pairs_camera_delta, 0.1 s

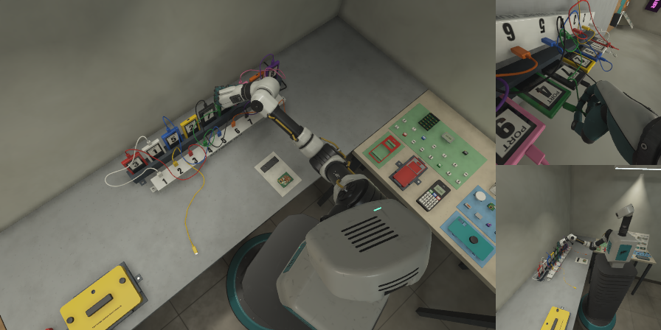R -107 -284 1144, -51 -55 66, -76 65 -5, 0, tips 18 37 105, 20 52 107, 7 44 66, -9 40 59, -21 40 54. Base. Camera 1143, 1 -38 -93

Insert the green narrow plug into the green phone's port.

position x=+2 y=-2 z=+1 rotation rx=-2.1 ry=-2.8 rz=+1.1 thumb thumb_x=+1 thumb_y=+5 thumb_z=-2 index index_x=+1 index_y=-5 index_z=-2 middle middle_x=+0 middle_y=+0 middle_z=-3 ring ring_x=-1 ring_y=+1 ring_z=-2 little little_x=+0 little_y=+1 little_z=-1 | base forward=+0 left=+0 turn_left=+0.0
